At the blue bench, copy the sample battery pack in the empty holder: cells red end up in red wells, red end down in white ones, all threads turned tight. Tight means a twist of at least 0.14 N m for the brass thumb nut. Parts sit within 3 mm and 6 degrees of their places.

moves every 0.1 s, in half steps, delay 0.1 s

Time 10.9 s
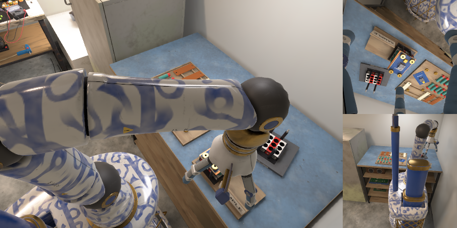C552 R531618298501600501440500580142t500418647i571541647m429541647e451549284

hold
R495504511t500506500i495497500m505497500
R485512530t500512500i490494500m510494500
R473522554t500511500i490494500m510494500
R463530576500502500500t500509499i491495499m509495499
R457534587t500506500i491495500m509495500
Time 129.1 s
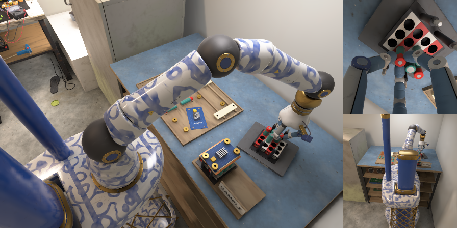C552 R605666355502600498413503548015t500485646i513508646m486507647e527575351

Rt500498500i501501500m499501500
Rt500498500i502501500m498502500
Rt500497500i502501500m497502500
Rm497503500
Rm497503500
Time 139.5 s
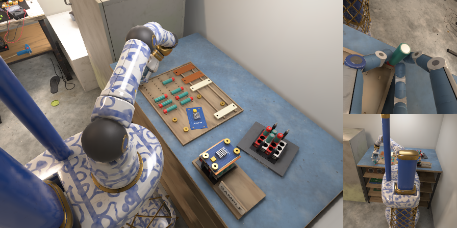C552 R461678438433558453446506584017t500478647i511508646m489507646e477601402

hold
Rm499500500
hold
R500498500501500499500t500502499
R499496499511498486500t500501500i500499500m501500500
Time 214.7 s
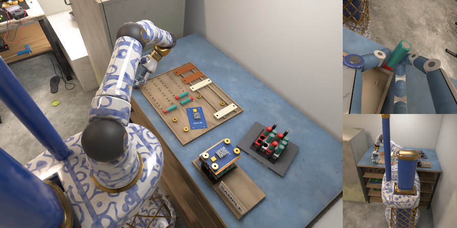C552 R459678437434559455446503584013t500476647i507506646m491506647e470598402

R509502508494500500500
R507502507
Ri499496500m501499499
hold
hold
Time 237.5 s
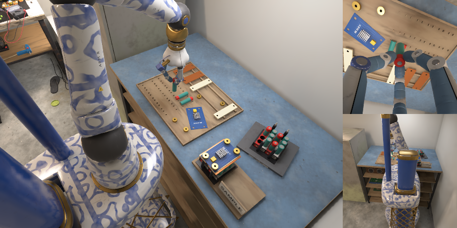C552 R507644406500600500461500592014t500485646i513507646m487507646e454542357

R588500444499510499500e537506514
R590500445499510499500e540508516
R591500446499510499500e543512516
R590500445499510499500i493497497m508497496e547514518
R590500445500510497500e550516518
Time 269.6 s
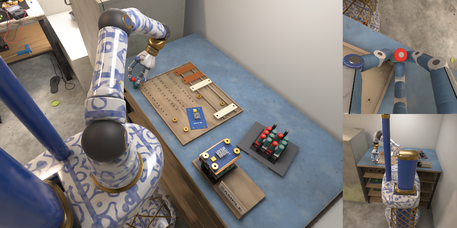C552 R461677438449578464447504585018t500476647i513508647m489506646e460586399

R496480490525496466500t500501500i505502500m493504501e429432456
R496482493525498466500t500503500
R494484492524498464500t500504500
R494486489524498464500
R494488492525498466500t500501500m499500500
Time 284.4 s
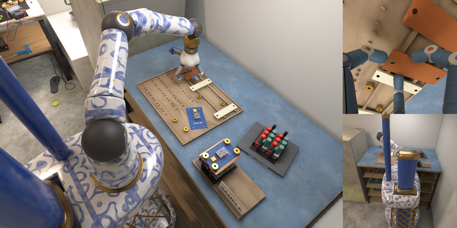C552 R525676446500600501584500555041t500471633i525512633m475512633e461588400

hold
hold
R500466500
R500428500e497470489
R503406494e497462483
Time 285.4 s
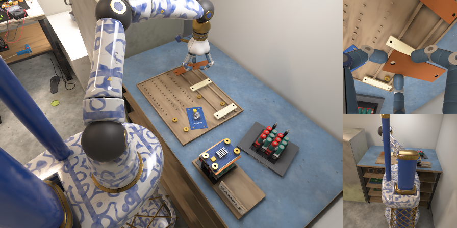C552 R533654434501600502582498558041t500471633i525512633m475512632e462575394

R561500409500494497500e525480485
R561500409500492497500e534480483
R561500409501492499500e536480480
R561498409503494497500e542482480
R561498409501494496500e545482480
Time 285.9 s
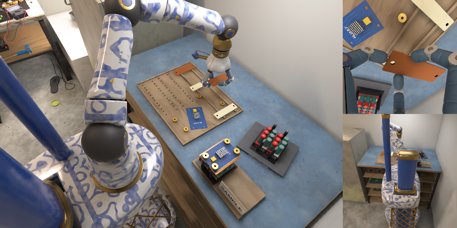C552 R548654411503600504578496563041t500471633i525512633m475512632e470568388

R561500409501492496500e548486477
R561500409501492496500e552490475
R561498409501494499500e555492475
R561498409501494499500e558494472
R561500409501494496500e558496469
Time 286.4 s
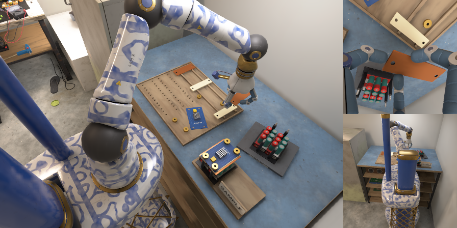C552 R566654383504600506573493568041t500471633i525512633m475512632e484564381

R561498409501492496500e560500467
R562498410503492497500e562504465
R562500410503494497500e563508461
R560502413501494496500e560510461
R544512431501496496500e549514470
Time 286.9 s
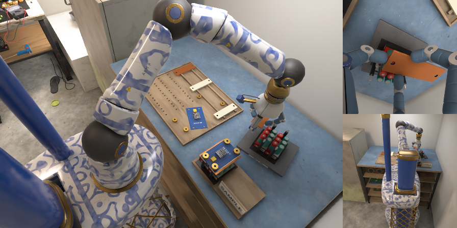C552 R583654358506599508568490573041t500471633i525512633m475512632e502565372

R530524454501498496500
R515530479500498497500m505500498
R504526493
R499514499
hold
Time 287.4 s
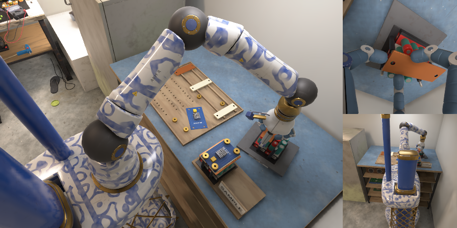C552 R589660349508599509566488574041t500471633i525512633m475512632e511569367

hold
hold
R500502503508500494500
R500504503513500490500
R500502500508500491500
hold
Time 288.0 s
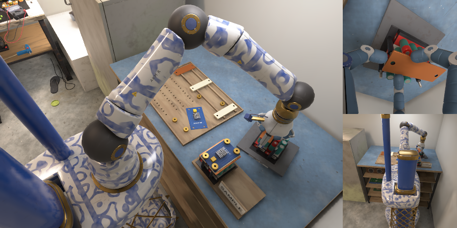C552 R589661350512598513566482573041t500471633i525512633m475512632e510567366

R500502500
R500506500
R500508500
R500510500
R500516500
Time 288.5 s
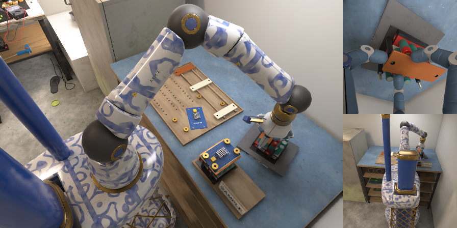C552 R589663350513598515565480573041t500471633i525512633m475512632e510567365

R500522500
R500514500
hold
hold
R499500499
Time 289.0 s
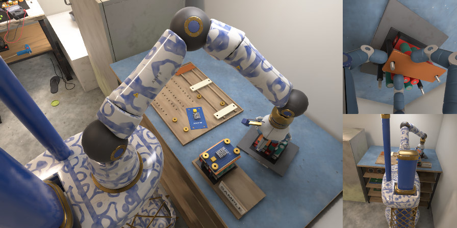C552 R589667350513598515565481573041t500471633i525512633m475512632e512568365

Rt500499501i497501499m503501499
R500498500t500497501i501503501m499503501
Rt500496501i504505502m496505502
Rm496505503
Ri503503502m495504503
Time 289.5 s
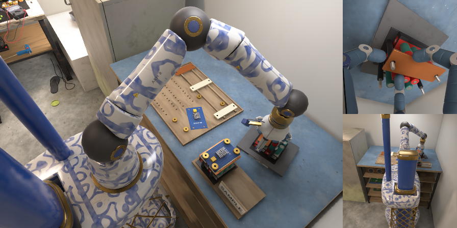C552 R589666350513598515565480573045t500468634i527514633m474514633e512568365

Rm496503502
Ri500501500m496503502
Rt500499501m496503502
R500500500
R500494500m496502502
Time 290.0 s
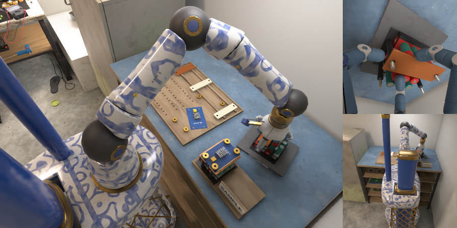C552 R589666350513598515565480573051t500466635i529517635m472517634e511568365

R501472499e493494502
R499450504m499500500e484484502
R483440523500502503500m501499499e466474506
R468444544500504503500m502498499e452472515
R456466566497504503500e442478528
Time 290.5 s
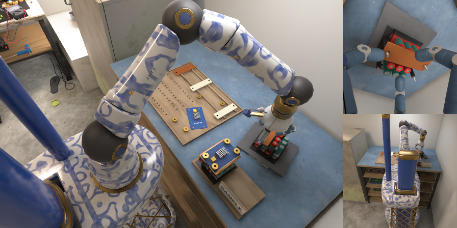C552 R587657352513598515566481573054t500466635i529517635m469518636e507564366

R445488580496506504500e440486536
R440498587496506504500e438494538
R439500589496506504500e440498536
R440500587496506504500e441500535
R440500587499506504500e444504532
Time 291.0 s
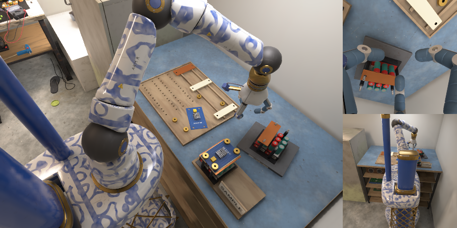C552 R571652376511599511571485569052t500466635i529517635m470517635e490560375

R440500587499506504500e445506528
R440500587496506504500e447510526
R442500586496504504500e451512525
R442500586499504504500e452514523
R442498586499506504500e455516523
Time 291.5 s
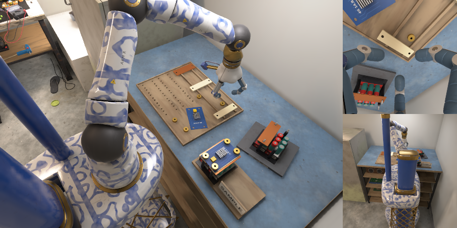C552 R557652397508599507574489566052t500466635i529517635m470517635e475562383

R440498587497506503500e459518522
R440500587497506503500e462522522
R442500586499506504500e466524520
R442500586499506504500e472526520
R442500586499506504500e478528520
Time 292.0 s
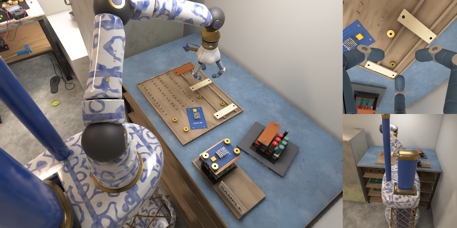C552 R539652424505600504579493561052t500466635i529517635m470517635e463568389

R440500587499506504500e482528519
R440500587499506504500e486532520
R440500587497506503500
R443504584497506503500
R449522579499504504500
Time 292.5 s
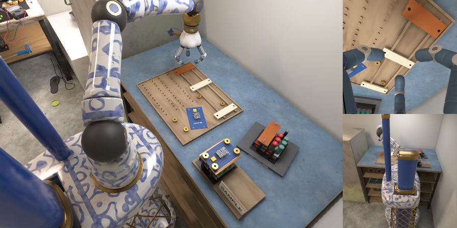C552 R524652446503600501582497557052t500466635i529517635m470517635e458577395

R459544566500504506500
R474564541
R488578519e495544517
R497578506
R501568501
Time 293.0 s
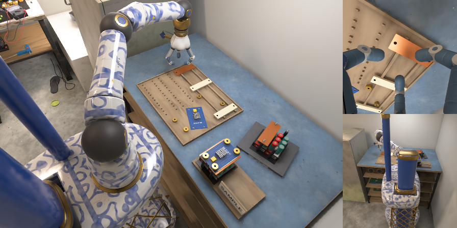C552 R514668460500600500584500555052t500466635i529517635m470517635e460589400

R503540497
hold
hold
hold
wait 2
R501516501
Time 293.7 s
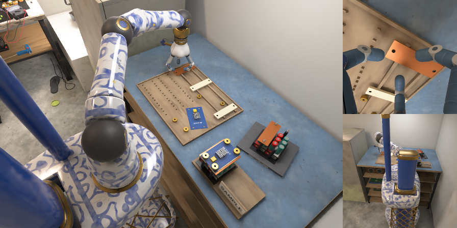C552 R514675460500600500584500555052t500466635i529517635m470517635e460593402

R501532504
R503528503
R501516501
R499510499
R499508499t500502498i498498498m503499498
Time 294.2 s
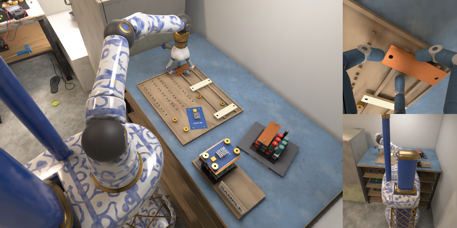C552 R514681461500600500584500555052t500466635i529517635m470517635e461596403

R500506500t500508498i493495498m508496498
R500504500t500512498i490494498m510494498
R500502500i491495499m506497499
R500502500t500495501i497499498m503499498
Rt500496500i494498496m506497496
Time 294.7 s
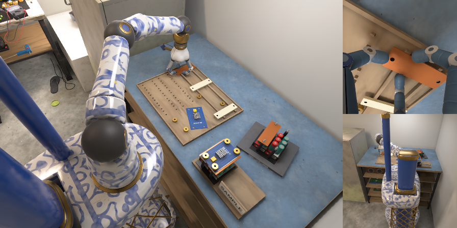C552 R514682461499600500584500555041t500473634i525514634m474514635e461597403

Rt500498500m507497496
R500492500i494498497
R500480500t500501499
R501470499
R500466500
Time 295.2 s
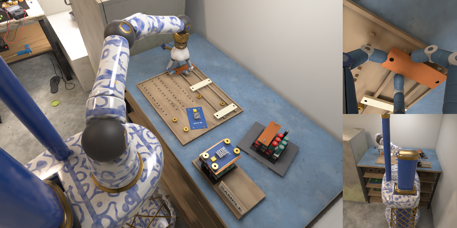C552 R514680461500600500584500555042t500470634i525512633m474513633e461596402

R500476500i494499497
hold
hold
hold
R499466499e494490497
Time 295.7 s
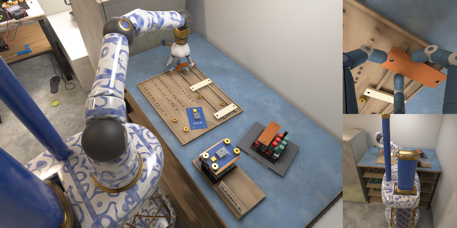C552 R514676461499600500584500555042t500470633i526512633m474513633e461594402

R499430499
R501408496
R510404490499498499500
R528428463499496499500t500500501
R546460436500496500500e498458482
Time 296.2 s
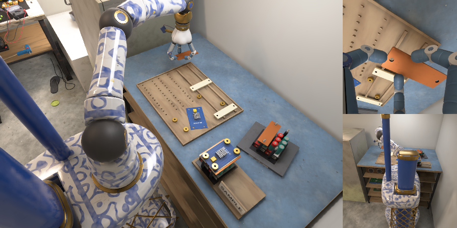C552 R515658460500600500583500555042t500470633i526512633m474513633e460586399

R557484419500494500500e503464483
R562494413500494500500e508468483
R561500411500494500500e515472484
R561500411499494499500e521474484
R561500414499494499500e527476484
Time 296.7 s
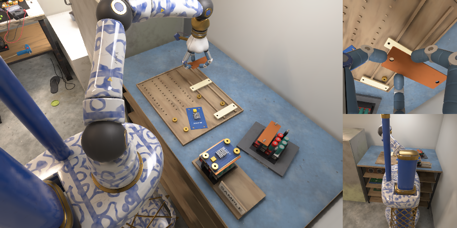C552 R531653436500600501580499560042t500470634i526512633m474513633e462575394

R562500413500494500500e531478485
R561500411500492500500e535480484
R561498414499494499500e537484482
R561498414499494499500e541488484
R561498414499494499500e545488482
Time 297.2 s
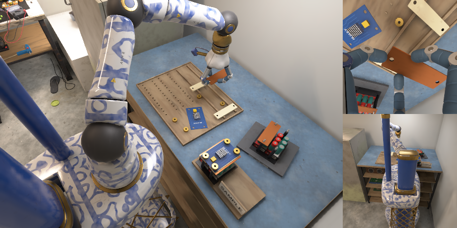C552 R547653414500600501577499564042t500470634i526512633m475513633e471569389

R562500413501494499500e548488480
R561500414501494499500e551492479
R562498413499494499500e552496478
R561498414499494499500t500500499e553498477
R561498414501494499500e558502475
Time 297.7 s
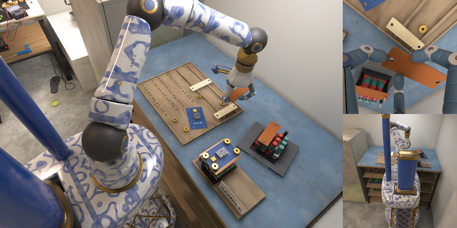C552 R564653390501600501572499569042t500470634i526512633m474513633e485567383

R561498414501494499500
R561500414500494497500
R562498413500494497500
R562498413500494500500e563514464
R562498413500494500500t500500501e563520464
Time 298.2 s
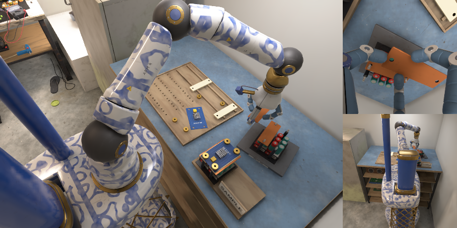C552 R582653364501600502568498574042t500470633i526512633m474513633e501567375

R561500414501494499500e560520458
R558502417500494497500
R544514437500496497500
R529526461
R512530481
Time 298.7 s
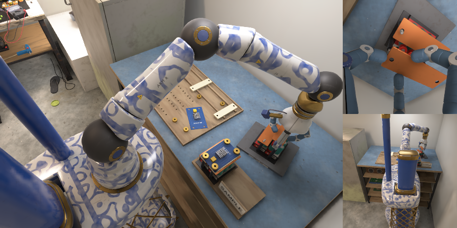C552 R596655343501600502564498577042t500470634i526512633m474512633e518573364

R504524493
R500514500
R499504501
hold
hold
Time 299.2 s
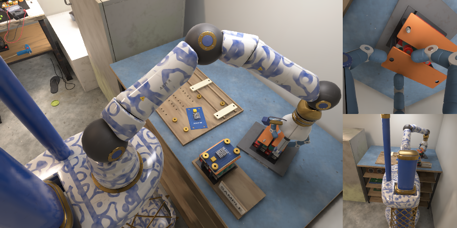C552 R597660342501600502564497577042t500470634i526512633m474512633e520576362

R499500501500498500500
R499504501
R499506501
R500508500
R500510500
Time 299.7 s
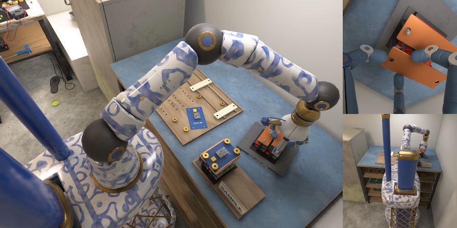C552 R597661342501600502563498577042t500470634i526512633m474512633e520576363

R500510500
R501512499506500506500
R501514499510500510500
R501510499509500508500
hold
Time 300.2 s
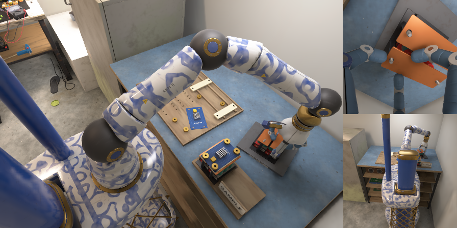C552 R597665342497600506563497577042t500470634i526512633m474512633e523578361

hold
Rt500501499i495500498m505499498
Rt500501500i498500499m502500499
Rt500499500i501500500m499500500
Rt500498500i501501500m499501500
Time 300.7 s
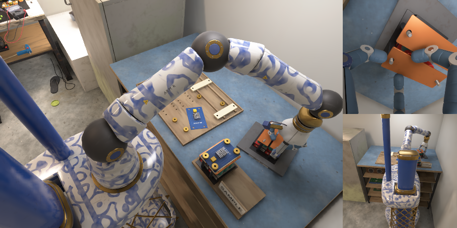C552 R597665342496600507563497577042t500470634i525513633m474513633e524579360

Rt500497500i503501500m498501500
Rt500497500i503502500m497502500
Rt500496502i504502502m495503501
Ri503502502m496503502
Rt500499501i502502502m498502502
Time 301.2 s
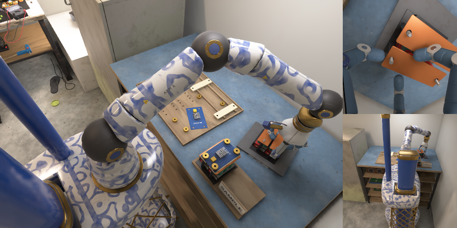C552 R597665342496600507563497577051t500465635i529515634m470515634e524579359

Rt500501500i500502501m501501501
hold
R500498500
R500492500
R499474499e496496504
R499456499e493488502
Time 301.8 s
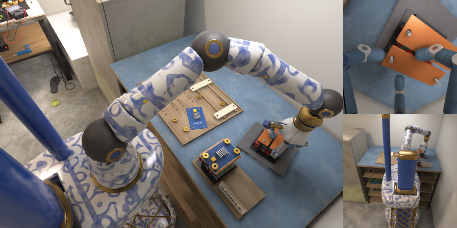C552 R597664342496600507563497577052t500466635i530517635m470516635e524579359

R500448500
R501450499
R500468500
hold
R500498500
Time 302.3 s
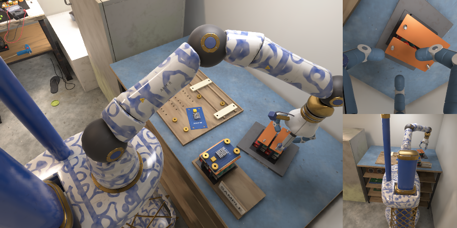C552 R597653342496600507563497577052t500466635i530517635m470516635e522575359

hold
Rm500501500
Rt500494504i505503504m495503504
Rt500482510i518511511m482511511
Rt500467512i529517512m471517512
Rt500464507i533519506m467519506
Ri521512501m479512501
